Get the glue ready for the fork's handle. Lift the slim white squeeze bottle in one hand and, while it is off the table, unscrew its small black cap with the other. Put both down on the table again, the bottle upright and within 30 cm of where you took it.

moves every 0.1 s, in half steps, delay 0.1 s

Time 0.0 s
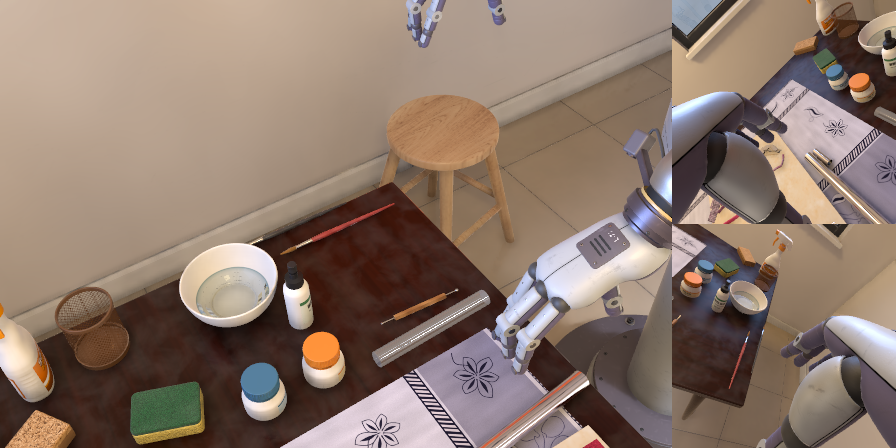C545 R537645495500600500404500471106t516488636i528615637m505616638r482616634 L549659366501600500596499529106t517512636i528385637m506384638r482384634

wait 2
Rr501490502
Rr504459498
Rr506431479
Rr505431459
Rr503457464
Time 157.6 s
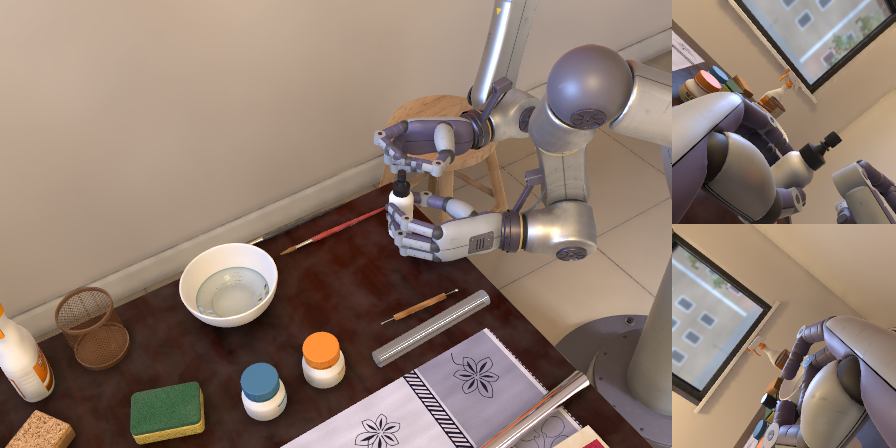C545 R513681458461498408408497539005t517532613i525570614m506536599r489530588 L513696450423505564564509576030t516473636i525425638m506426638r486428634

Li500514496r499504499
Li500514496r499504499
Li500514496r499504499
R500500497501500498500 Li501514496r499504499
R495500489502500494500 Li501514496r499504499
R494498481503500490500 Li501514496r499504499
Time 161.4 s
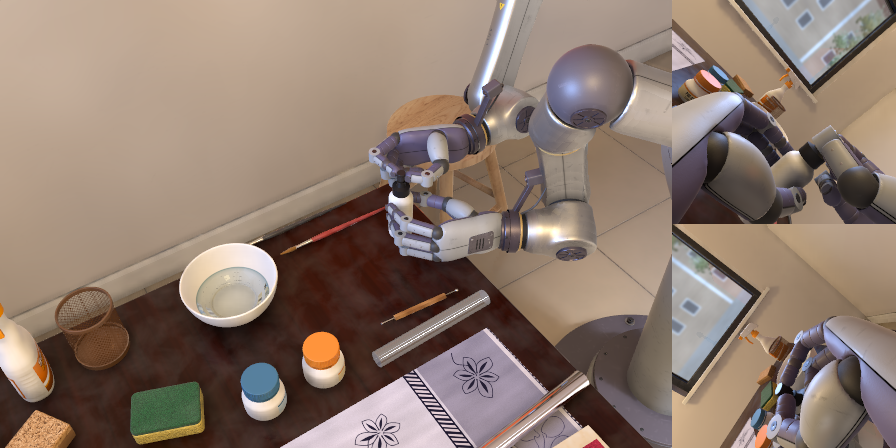C545 R510682450462504408408505538000t518538613i524562614m505532588r489528578 L513696450423505564564509576030t517472637i525424637m505426638r486428634

Rt500504497i500494496m500499496r500500496 Li500515496r499504499
Rt500505497i500493496m500500496r500500496 Li500515496r499504499
Rm500500496r500500496 Li500515496r499504499
Rm500500497 Li500515496r499504499
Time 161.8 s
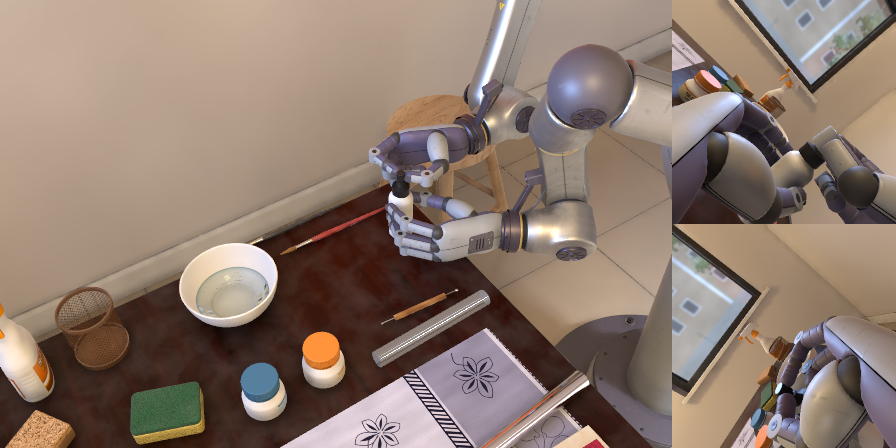C545 R510681450462504408408505538000t518538613i524561614m505531583r489528573 L513696450423505564564509576030t517472637i525424637m506426638r486428634

Rm500500497 Lt500470489i500515496r499504499
Rt500505496 Li500515496r499504499
Rt500509494i499490494m500501500 Li500515496r499504499
Rt500511493i499488493 Li500515496r499504499
Rm500500499 Li500515496r499504499
Ri499488492m500500499 Li500515496r499504499
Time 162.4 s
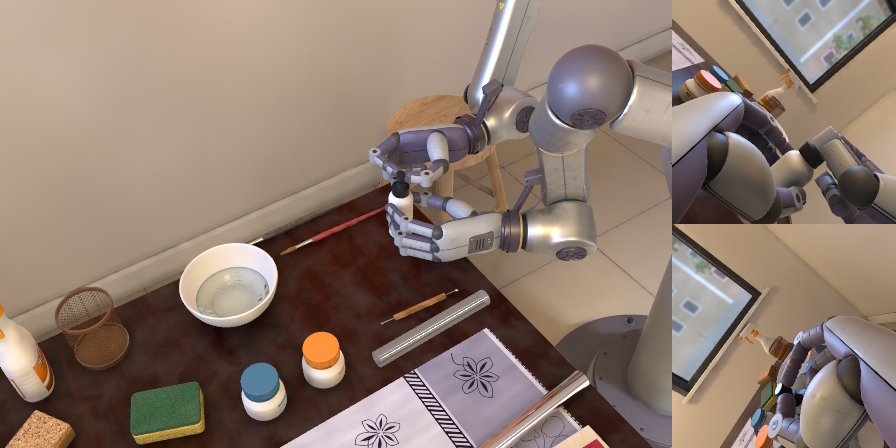C545 R510681450462504408408505538000t518539614i524560614m505532580r489528571 L513696450424505564564509576030t517472636i525424637m505426638r486428634

Rt501512492 Li500515496r499504499
Li500515496r499504499
Lt499471490i500515496r499504499
L498500499500510500500i500515496r499504499
L495500496499524502500i500515496r499504499
Rt501513491 L495500494499532502500i500515496r499504499
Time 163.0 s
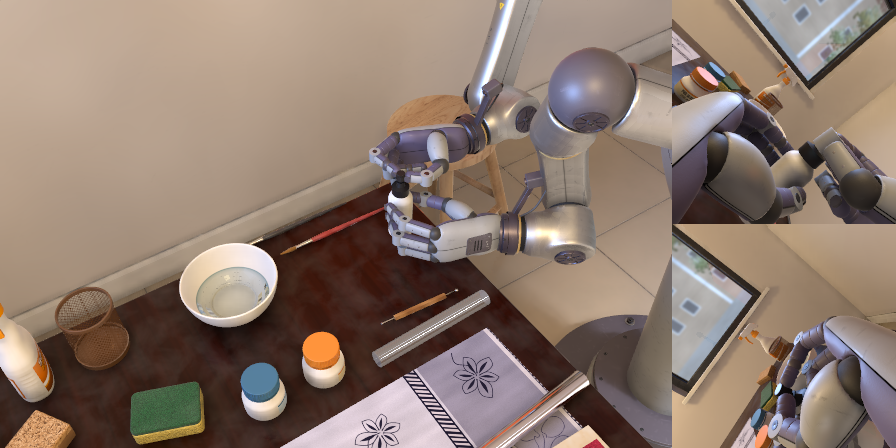C545 R510681450462504408408505538000t517539614i524560614m505532579r489528571 L512696450427504568569509572030t517472636i525424637m505426638r486428634

Rt501512491i499489492 L496500495497536500500i500515496r499504499
Ri499489493 L495500496497538500500i500515496r499504499
L494498495499538502500i500515496r499504499
L494498495499538502500i500515496r499504499
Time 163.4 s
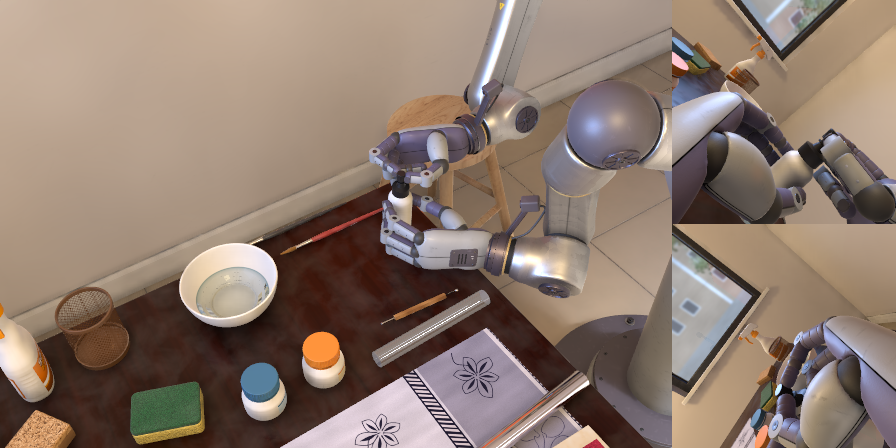C545 R510681450462504408408505539000t517539615i524560613m505532579r489528571 L512696450448504586585510551030t517472636i525424637m505426638r486428634

L495500496497538500500i500515496r499504499
Rt501513489i499490494 L497500498497528500500i500515496r499504499
Rt501514488 Li500515496r499504499
Li501515496r499504499
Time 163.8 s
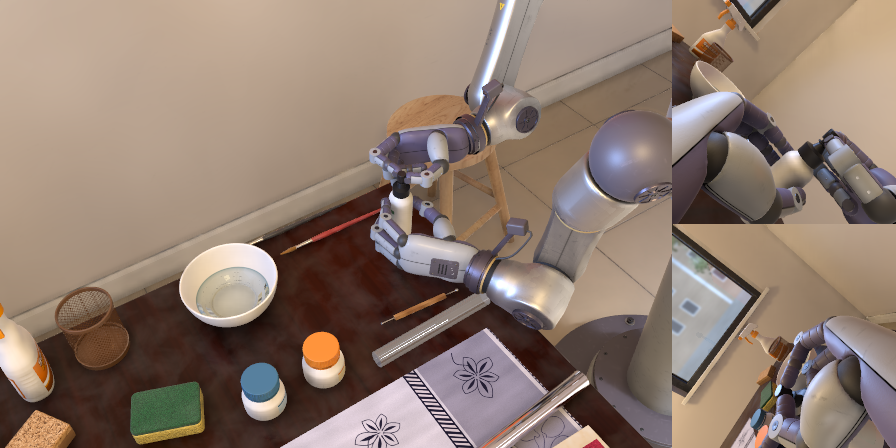C545 R510681450462504408408505539000t517538615i524559613m505532579r489528571 L512696450469505595595511531030t517472636i525424637m505426638r486428634

Rt501516487i499489494 Li500515496r499504499
Rt502518485i499486492 Li501515496r499504499
R498500499500498500500t503521482i499484489 Li501515496r499504499
R498500499500494500500t503523480i499482487 Li501515496r499504499
R498500499500490500500t503526477i498480484 Li500515496r499504499
